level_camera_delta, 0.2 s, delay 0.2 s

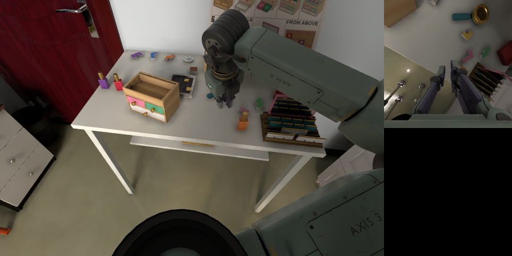R 97 396 433, 14 95 29, 87 -26 43, 12. Base. Camera 543, 0 77 64, 100 0 0

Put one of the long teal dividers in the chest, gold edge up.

R582511499486467496500 B500500500
